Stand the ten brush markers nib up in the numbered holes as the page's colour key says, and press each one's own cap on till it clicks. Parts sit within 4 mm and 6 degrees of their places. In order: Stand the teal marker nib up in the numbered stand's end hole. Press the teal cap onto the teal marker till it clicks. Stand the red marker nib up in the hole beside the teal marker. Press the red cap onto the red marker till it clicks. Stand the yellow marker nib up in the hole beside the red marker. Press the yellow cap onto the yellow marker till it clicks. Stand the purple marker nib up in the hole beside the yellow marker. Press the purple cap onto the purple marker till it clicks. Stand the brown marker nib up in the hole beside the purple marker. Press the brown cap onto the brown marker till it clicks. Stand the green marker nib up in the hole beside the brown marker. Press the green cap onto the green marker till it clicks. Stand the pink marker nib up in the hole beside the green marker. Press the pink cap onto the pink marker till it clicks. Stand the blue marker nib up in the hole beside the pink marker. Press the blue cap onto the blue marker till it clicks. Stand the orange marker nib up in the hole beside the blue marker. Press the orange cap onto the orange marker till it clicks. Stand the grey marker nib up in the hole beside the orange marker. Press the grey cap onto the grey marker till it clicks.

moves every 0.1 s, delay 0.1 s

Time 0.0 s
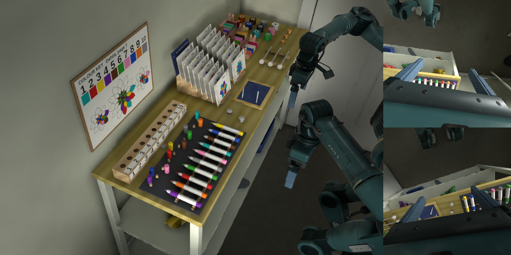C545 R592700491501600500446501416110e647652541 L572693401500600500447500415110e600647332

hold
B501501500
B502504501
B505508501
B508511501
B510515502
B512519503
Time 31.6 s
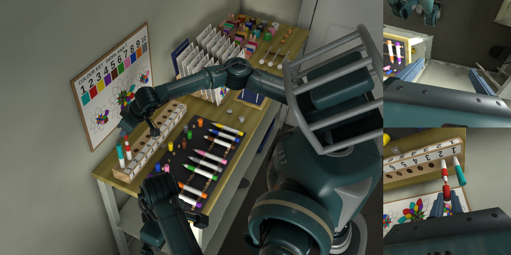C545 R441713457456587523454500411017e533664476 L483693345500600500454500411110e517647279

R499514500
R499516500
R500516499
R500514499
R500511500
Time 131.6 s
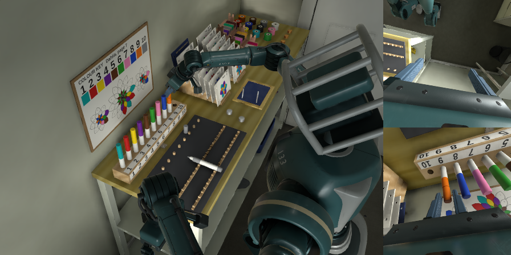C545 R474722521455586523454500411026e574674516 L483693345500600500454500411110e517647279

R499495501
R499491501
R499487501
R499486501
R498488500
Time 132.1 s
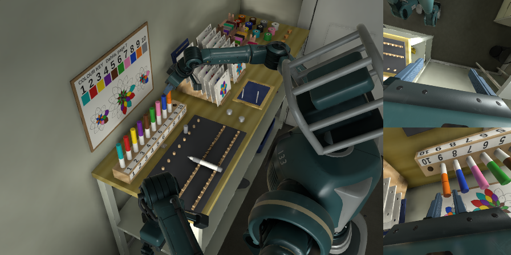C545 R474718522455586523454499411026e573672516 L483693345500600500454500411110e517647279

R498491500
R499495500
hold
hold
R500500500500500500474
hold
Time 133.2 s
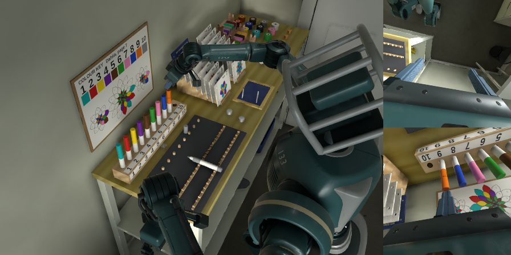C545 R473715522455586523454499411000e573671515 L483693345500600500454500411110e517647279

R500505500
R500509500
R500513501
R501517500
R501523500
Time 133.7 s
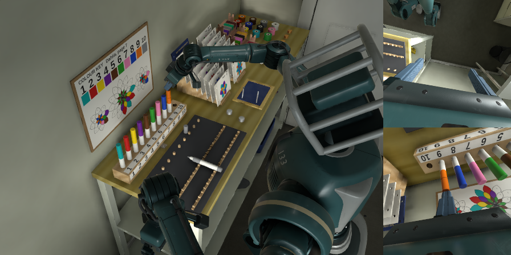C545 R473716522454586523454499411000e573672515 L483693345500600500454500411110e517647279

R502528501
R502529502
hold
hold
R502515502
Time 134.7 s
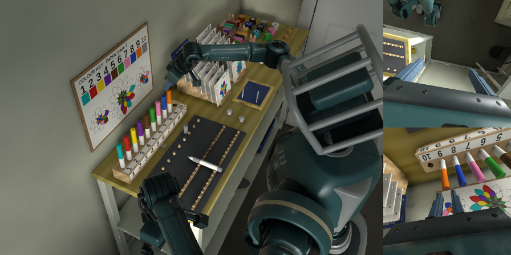C545 R474714522455586523454500411024e573671515 L483693345500600500454500411110e517647279

R513507477496500492500
R520513465494500487500
R526521454490500481500
R530526450488500477500
R531528448487500474500
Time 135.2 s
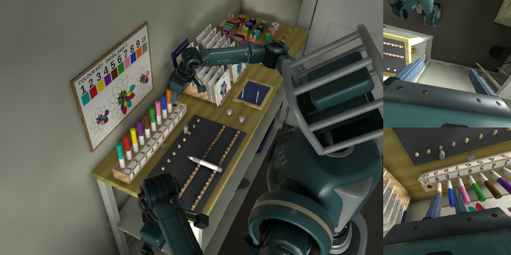C545 R483720505475596513454500411028e571670515 L483693345500600500454500411110e517647279

R533529446486500473500
R533529446485500472500
R532529447485500473500
R531528447486500474500e477517484
R531527448487500475500
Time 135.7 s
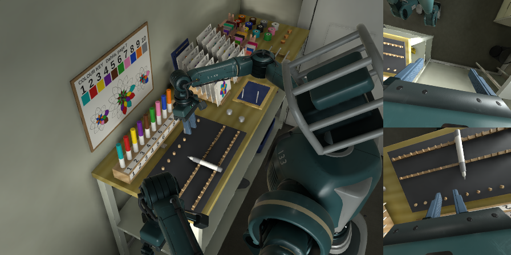C545 R500734477523597488454500411028e560676508 L483693345500600500454500411110e517647279

R529524452489500478500
R525521459491500483500
R517515472494500490500
R510510482497500495500
R504504492
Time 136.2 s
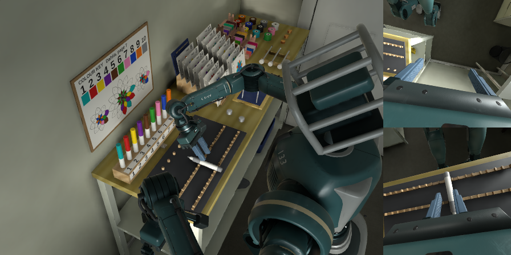C545 R512745457550582474454500411028e552687502 L483693345500600500454500411110e517647279

hold
hold
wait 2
R499506500
R499513499500499500500
R499519499
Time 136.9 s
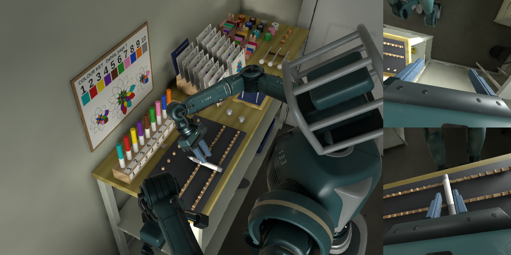C545 R513746456551582473454500411028e552688501 L483693345500600500454500411110e517647279

R499519500500499500495
R500515500500500500500
R500508500500500500474
R500504500
hold
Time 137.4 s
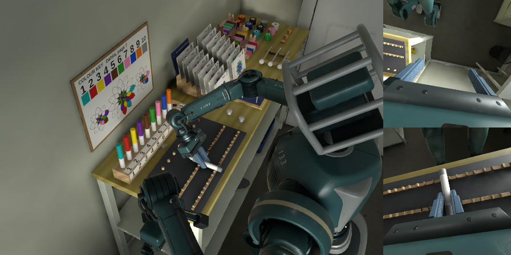C545 R513754455551582474455500411017e551692499 L483693345500600500454500411110e517647279

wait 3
R500501501
R501496502
R502487504500500501500
R503471511502500504500
R503458519504500509500
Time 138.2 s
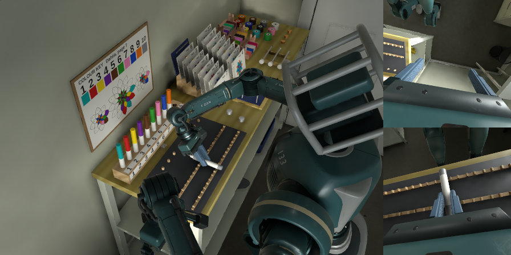C545 R513750456550582474455500411016e552691500 L483693345500600500454500411110e517647279

R498452532508500516500
R492453544511500522500
R483464553514501527500e535469523
R476477557516501529500e535477519
R471489560516500530500
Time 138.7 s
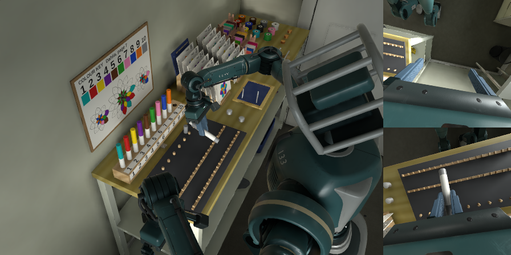C545 R509729477517598491454499411016e566675512 L483693345500600500454500411110e517647279

R470496562516500532500
R470499562517500532500
R470499562517501532500
R469500560516501532500
R470500558516500531500
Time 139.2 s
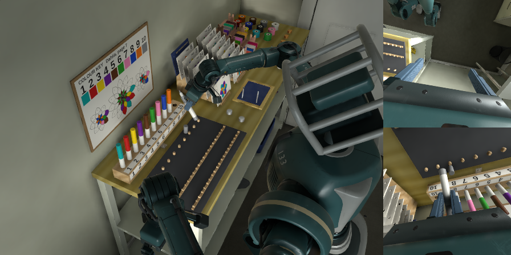C545 R493727509462590520454500411016e584675520 L483693345500600500454500411110e517647279

R472501551515500529500
R474502540513500525500
R480502526510500518500
R486502514506500511500
R493501505502500506500
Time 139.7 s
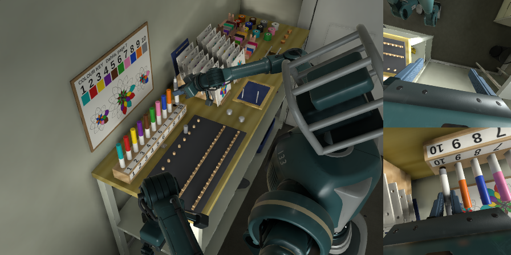C545 R480727530429560537454500411016e593682521 L483693345500600500454500411110e517647279

hold
hold
R500501500
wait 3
R500503500
R500507499
R500510499
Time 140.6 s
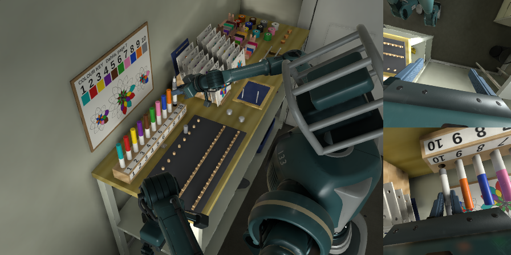C545 R479728531427557537454499411016e593684521 L483693345500600500454500411110e517647279

R500513500
R500519500
R500526500
R500522500e495507498
R500515500500500500512e497503499
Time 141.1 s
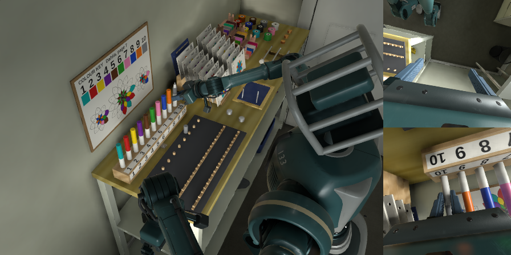C545 R479736531427557537454499411016e592688520 L483693345500600500454500411110e517647279

R500507500
hold
hold
R501500499500501499500
R505500497499501497500
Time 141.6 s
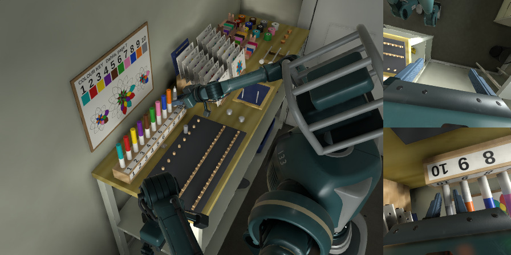C545 R479740531427557537454499411028e591688520 L483693345500600500454500411110e517647279

R511500492497500495500
R519502481494500489500
R525504466491500482500
R523506449489499479500
R518508439489499479500
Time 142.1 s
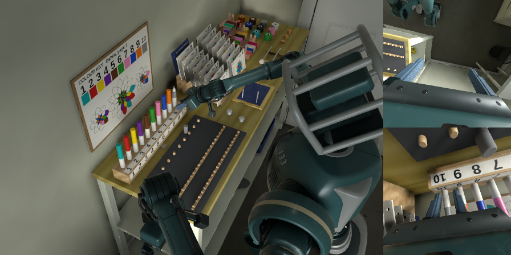C545 R486741523437570533453500412028e592685521 L483693345500600500454500411110e517647279

R510506448492500484500
R505504465496500491500
R502502483498500496500
R501501494
hold
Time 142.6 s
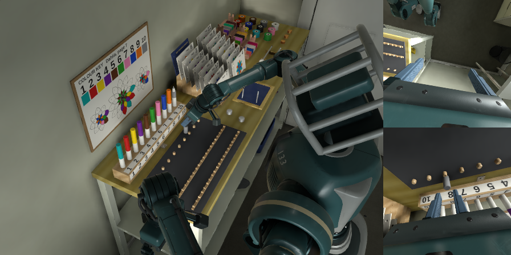C545 R492744502455586523454500411028e584683519 L483693345500600500454500411110e517647279

hold
hold
hold
R500500500
hold
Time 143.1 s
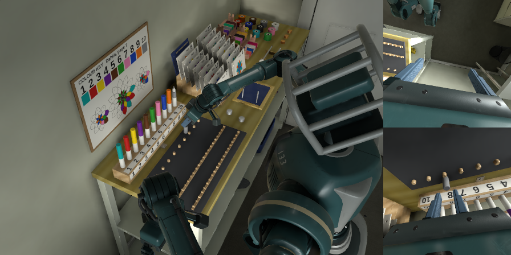C545 R492744501456587523454500411028e584683519 L483693345500600500454500411110e517647279

hold
hold
hold
hold
hold
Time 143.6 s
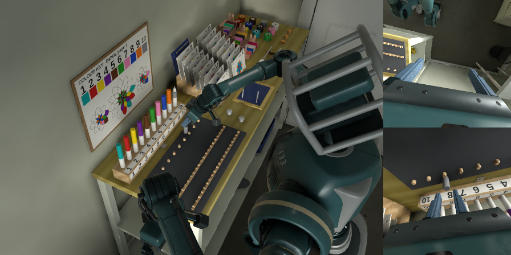C545 R492744501456587523454500411028e584683519 L483693345500600500454500411110e517647279

hold
hold
R499506500
R498512499
R498517499
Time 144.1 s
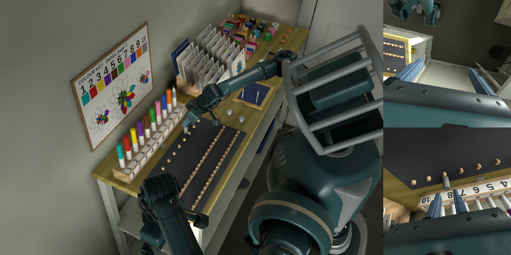C545 R492744501455586523454500411028e584683519 L483693345500600500454500411110e517647279

R499518500500500500495
R500513500
R500507500500500500476
R500503500
hold
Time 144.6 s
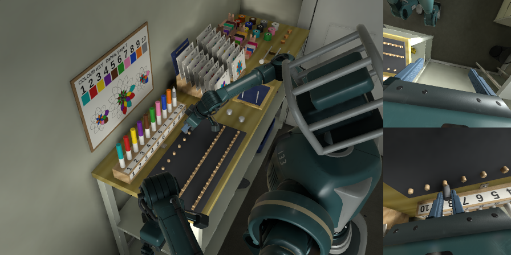C545 R491751501455586523454500411018e583686518 L483693345500600500454500411110e517647279

hold
hold
hold
R500501500
R500496500
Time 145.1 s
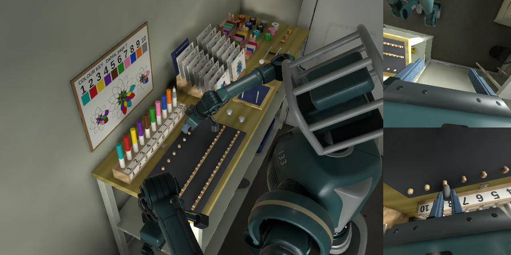C545 R491751501455586523454500411017e583687518 L483693345500600500454500411110e517647279

R500489502
R499475508
R497464515
R492454525
R488450533e502477502
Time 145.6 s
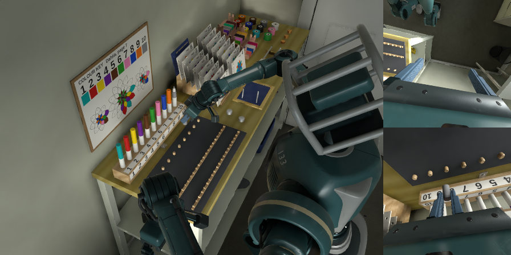C545 R490740506455586523454500411017e584683519 L483693345500600500454500411110e517647279

R484448539
R482451541
R482461539
R485473533
R489484524
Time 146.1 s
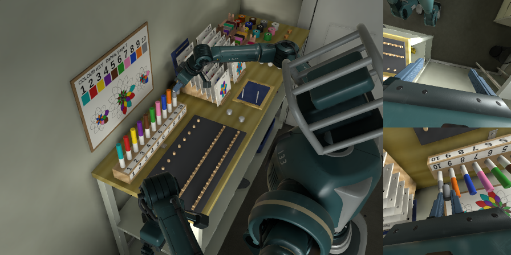C545 R482716525456587523454500411017e582673519 L483693345500600500454500411110e517647279

R493493515
R497498507
R499500502
hold
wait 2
R499504500
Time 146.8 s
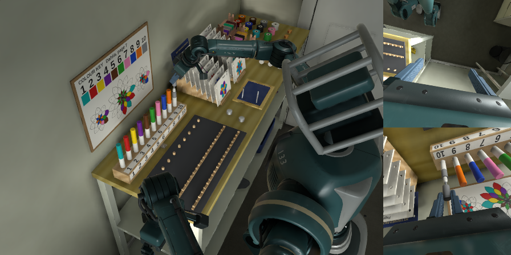C545 R479713531456587523454500411017e579672518 L483693345500600500454500411110e517647279

R499508500
R499513501
R499516501
R500515500
R500513499
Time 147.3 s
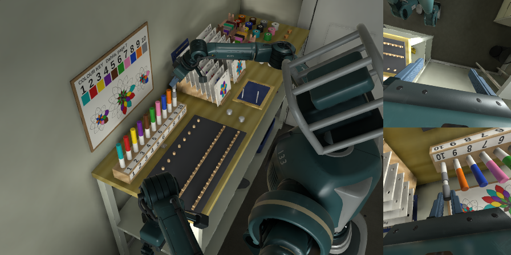C545 R479718531456587523454500411017e578674518 L483693345500600500454500411110e517647279

R500511500
R500510500
R501513501
R501516501
hold
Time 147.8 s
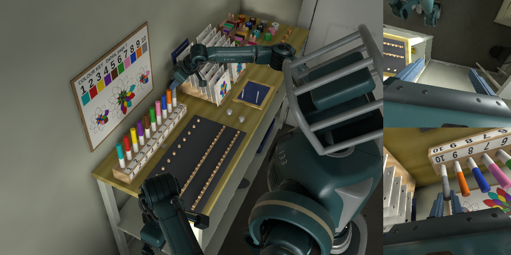C545 R479721531454586524454500411017e579675518 L483693345500600500454500411110e517646279

hold
R501516501
hold
R501515501
R501510501
R501504501499500497510
R500503501499500498509
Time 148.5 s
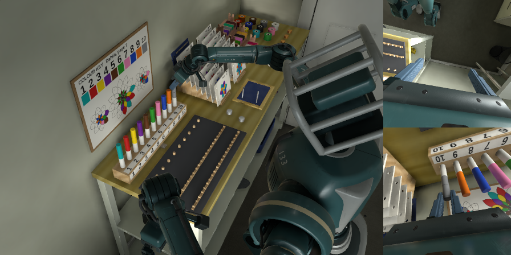C545 R479721531454585524454500411017e579675518 L483693345500600500454500411110e517647279

hold
hold
R501498499
R500495500
R499492501
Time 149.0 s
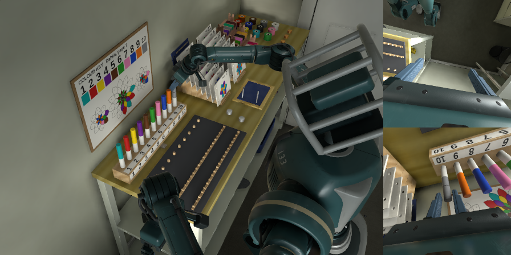C545 R479722531455586523454500411026e579675518 L483693345500600500454500411110e517647279

R499488501
R499487500
R498488500
R498491500
R499495501
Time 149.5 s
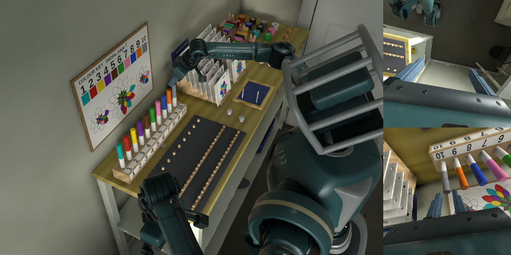C545 R478716531455586523454500411026e578673518 L483693345500600500454500411110e517647279

hold
R500500500
R500500499500500500474
hold
hold
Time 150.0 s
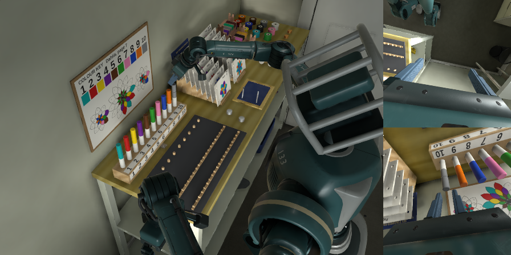C545 R478715531455586523454500411020e578673517 L483693345500600500454500411110e517647279

hold
hold
hold
R500501501
R500504501
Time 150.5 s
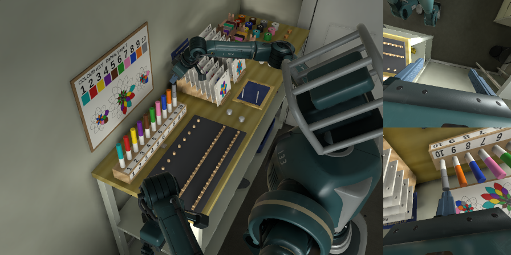C545 R478715531455586523454500411000e578673517 L483693345500600500454500411110e517647279

R500509500
R500513500
R500517500
R501523500
R501528500
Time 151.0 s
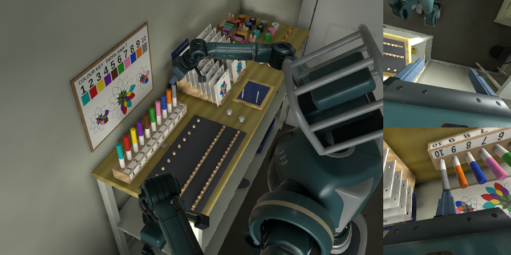C545 R478716531453585524454499411000e578674518 L484693345499600500454500411110e517646279

R502529501
R502529501
hold
hold
R502516501
R503503502498500495528
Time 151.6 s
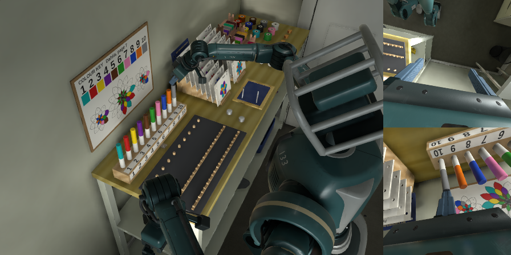C545 R477716531451584525454499411000e579674518 L484693344499600500454500411110e517647279

R501495502
R501488500499500498500
R506481495
R515480492
R529476486
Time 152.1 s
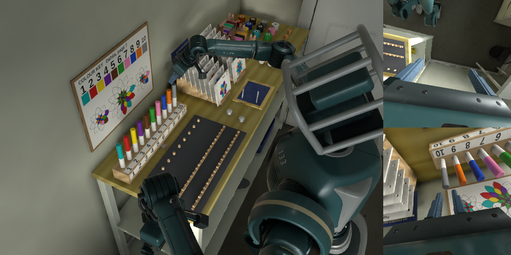C545 R479712531455586523454500411028e578672518 L483693345500600500454500411110e517647279

R541472479e535487508
R547473475
R546481476
R536489482
R523494488
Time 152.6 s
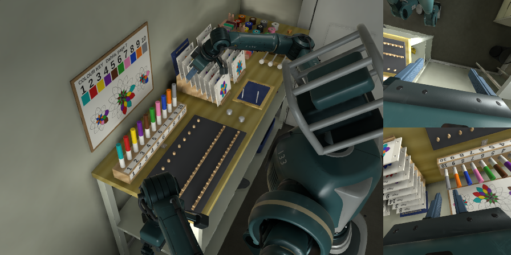C545 R499700521455586523454500411028e596667521 L483693345500600500454500411110e517647279

R511498494
R503500498
hold
hold
hold
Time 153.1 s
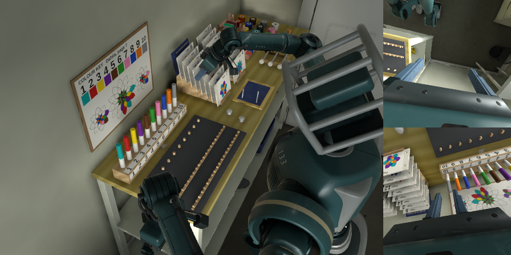C545 R505698518455586523454500411028e601667521 L483693345500600500454500411110e517647279

hold
hold
hold
hold
hold
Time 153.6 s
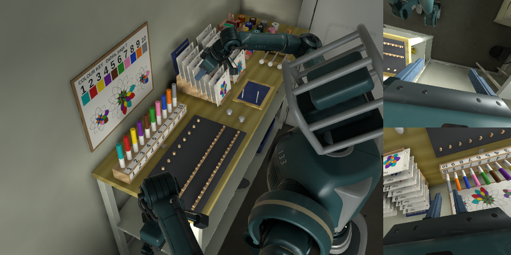C545 R505698518455587523454500411028e601667521 L483693345500600500454500411110e517647279

hold
hold
hold
hold
hold
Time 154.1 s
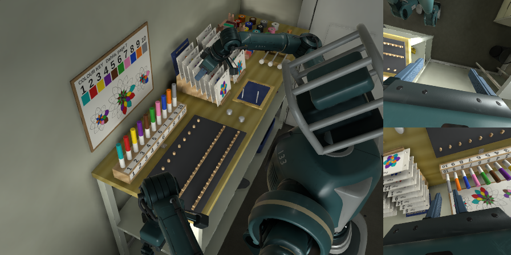C545 R505698518455587523454500411028e601667521 L483693345500600500454500411110e517647279

done
